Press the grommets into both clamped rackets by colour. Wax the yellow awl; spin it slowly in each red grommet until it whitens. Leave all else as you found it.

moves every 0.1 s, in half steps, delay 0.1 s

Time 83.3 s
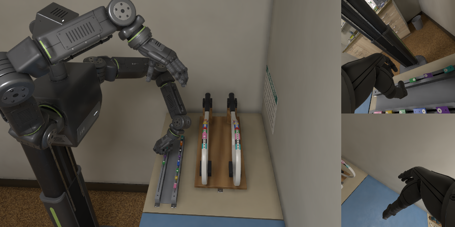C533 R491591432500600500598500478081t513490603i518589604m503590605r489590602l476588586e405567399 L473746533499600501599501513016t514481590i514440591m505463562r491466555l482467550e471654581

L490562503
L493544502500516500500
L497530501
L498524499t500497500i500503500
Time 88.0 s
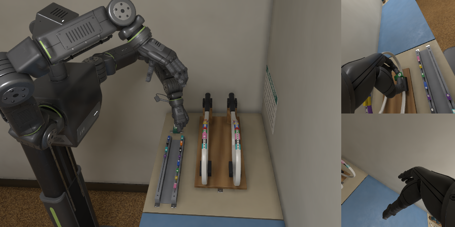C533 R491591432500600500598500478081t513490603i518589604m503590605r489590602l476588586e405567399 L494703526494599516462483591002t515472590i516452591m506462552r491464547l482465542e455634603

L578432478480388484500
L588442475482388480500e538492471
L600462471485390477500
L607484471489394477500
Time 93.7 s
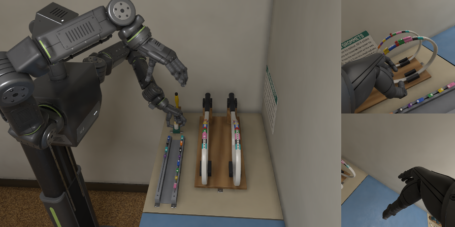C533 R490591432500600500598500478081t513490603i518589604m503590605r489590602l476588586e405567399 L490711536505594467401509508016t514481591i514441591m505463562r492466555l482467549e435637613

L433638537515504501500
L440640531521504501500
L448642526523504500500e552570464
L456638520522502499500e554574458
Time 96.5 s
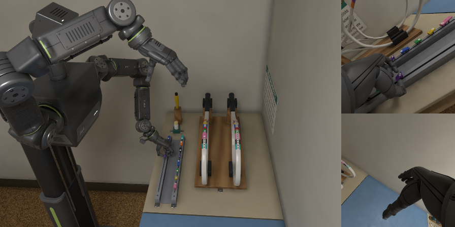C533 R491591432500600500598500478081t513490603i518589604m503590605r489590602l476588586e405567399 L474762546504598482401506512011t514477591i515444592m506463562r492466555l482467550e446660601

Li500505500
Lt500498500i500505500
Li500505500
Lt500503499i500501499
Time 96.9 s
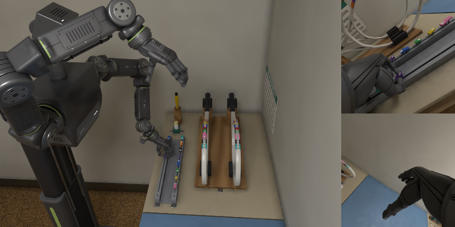C533 R491591432500600500598500478081t513490603i518589604m503590605r489590602l476588586e405567399 L474762546504598482401506513004t515473591i515450592m506463562r492466555l482467550e446660601

Lt500499498i500502498m500500499r500500499l500500499
Lt501496497i501504497m500500497r500500497l501500498
L498496499
L498492499t500496499i501505498m500500497l501500498
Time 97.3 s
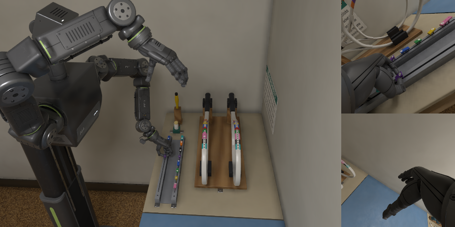C533 R491591432500600500598500478081t513490603i518589604m503590605r489590602l476588586e405567399 L474762546504598482401506512004t515474590i515452591m506463562r492466555l482467550e446660601

L498486499t500496499m500500497r500500498l501500498
L496478499r500500498
L498464499t501495498i501505498m500500497r500500498l500500498
L501444503r500500498l500500498
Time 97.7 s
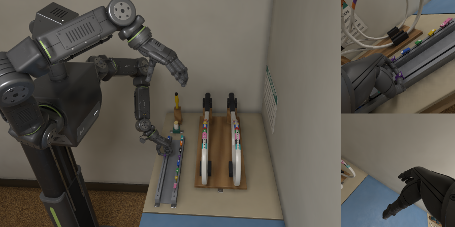C533 R491591432500600500598500478081t513490603i518589604m503590605r489590602l476588586e405567399 L474761546504598482401506512002t515473590i516453591m506463558r492466552l483467547e446659602

L511418510
L522390516m500500498r500500498l500499498
L533370525
L543356528
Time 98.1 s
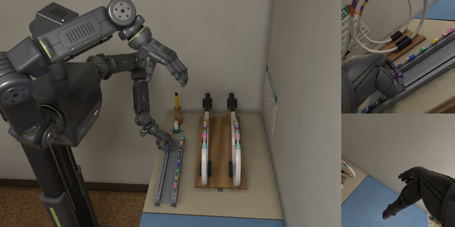C533 R491591432500600500598500478081t513490603i518589604m503590605r489590602l476588586e405567399 L475750548504598483401506512002t515473590i516453591m506463555r492467549l482467545e443652607

L553352530m500499498r500499499l500499499
L561352526
L568354523
L577356517
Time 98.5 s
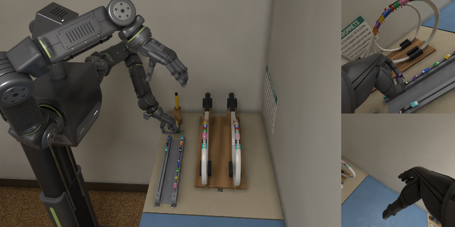C533 R491591432500600500598500478081t513490603i518589604m503590605r489590602l476588586e405567399 L483728552503598483401505512003t515473590i516453591m506462553r492466548l482466543e432638614

L584360509t500495499r499499499l500499500
L592368500
L601380486
L612398469
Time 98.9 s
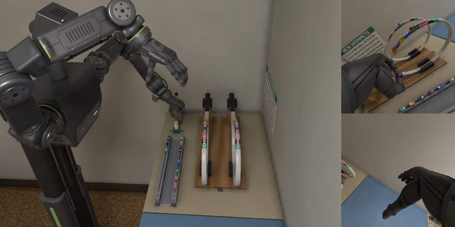C533 R491591432500600500598500478081t513490603i518589604m503590605r489590602l476588586e405567399 L494709555504598483401506512003t515473590i516453591m506462552r492465547l482465543e426632616

L619428450
L621466431e622526453
L607504429
L582532439
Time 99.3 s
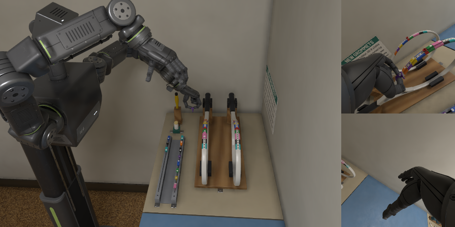C533 R491591432500600500598500478081t513490603i518589604m503590605r489590602l476588586e405567399 L515693549503598482401505513003t514473590i516453591m506462552r491465547l482465543e438635612

L549542458
L521534478
L505520491
hold
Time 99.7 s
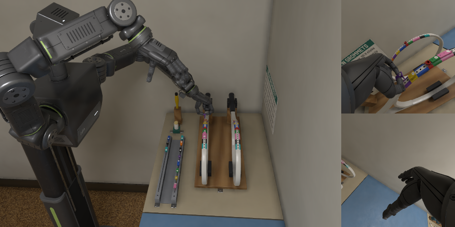C533 R491591432500600500598500478081t513490603i518589604m503590605r489590602l476588586e404567399 L526698541503598482401505513003t514473590i516453591m506462552r491465547l482465543e450638605

hold
hold
hold
hold
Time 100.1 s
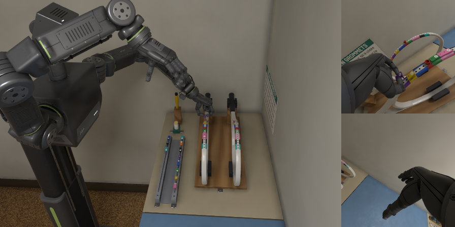C533 R490591432500600500598500478081t513490603i518589604m503590605r489590602l476588586e405567399 L526700541504598482401506513003t514473590i516453591m506462552r491465547l482465543e451638605

hold
L496498499
Lt501494497i500505498r500499500
L496498499
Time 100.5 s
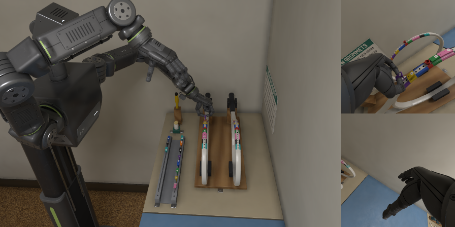C533 R491591432500600500598500478081t513490603i518589604m503590605r489590602l476588586e405567399 L526700541504598482401506513003t514473590i516453591m506462552r491465547l482465543e451638605

hold
hold
L496500499499498497500
L495504496496494494500i501506497
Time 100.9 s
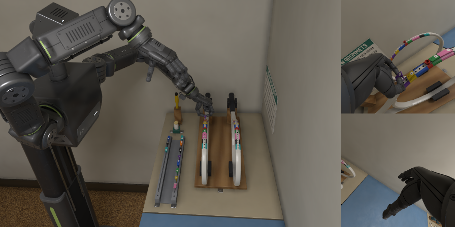C533 R491591432500600500598500478081t513490603i518589604m503590605r489590602l476588586e405567399 L526700541504598482401506512003t515473590i515453592m506462552r491464547l482465543e451638605

L495508496496492494500
L497510497
L496512499499496497500
L498512499
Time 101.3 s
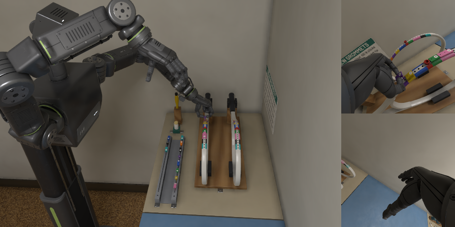C533 R491591432500600500598500478081t513490603i518589604m503590605r489590602l476588586e405567399 L526701540507598481401508509002t515473590i515453591m506462552r491464547l482465543e450639605

L498512499
L498512499
L496514499
L496514499
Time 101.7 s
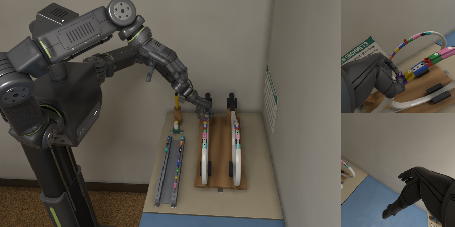C533 R491591432500600500598500478081t513490603i518589604m503590605r489590602l476588586e405567399 L526703540507598480401509508002t515473590i515453591m506462552r491464547l482465543e451640605

L496512499
L496512499
L496510499
hold
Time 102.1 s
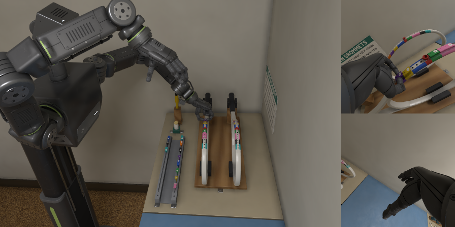C533 R491591432500600500598500478081t513490603i518589604m503590605r489590602l476588586e405567399 L526705540507598480401509509002t515473590i515453591m506462552r491464547l482465543e451641605

hold
hold
hold
Lt501497499i501503498
Lt500501500i500501500
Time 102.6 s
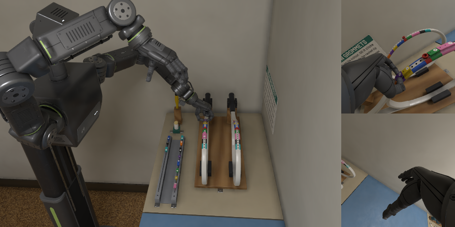C533 R491591432500600500598500478081t513490603i518589604m503590605r489590602l476588586e405567399 L526706540507598480401509508002t515472590i515453591m506462552r491464547l482465543e451641605

Li500499500
Lt500502500i500499500
Lt500502500i500498500
Lt500503500i500497500
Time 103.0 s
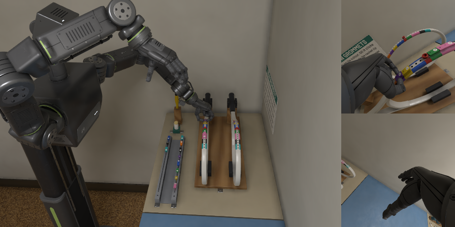C533 R491591432500600500598500478081t513490603i518589604m503590605r489590602l476588586e405567399 L526706540507598480401509508005t515474590i515451592m506462552r491464547l482465543e451641605

Lt499508501i498489499m500501504r500500501l500502502
Lt499505500i498491499m500502506r500502505l500501503
Li499494500m500501507r500501504l500502504
Lm500500505
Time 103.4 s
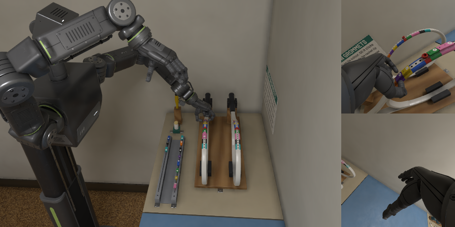C533 R491591432500600500598500478081t513490603i518589604m503590605r489590602l476588586e405567399 L525706540507598480401509509015t514481590i514442591m506463556r491465549l481466545e451641604

L498496499m500499504r500500502l500500501
L498494499l501500501
L498486499r500500502l501500501
L498478499r500500502l501500501
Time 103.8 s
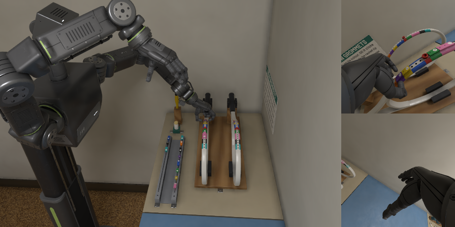C533 R491591432500600500598500478081t513490603i518589604m503590605r489590602l476588586e405567399 L526706540507598480401509509016t514481590i514441591m506463562r491466553l481467547e451641605

L489462500l500500501
L476444502l500500501
L449434511r500500501l500500501
L414438524
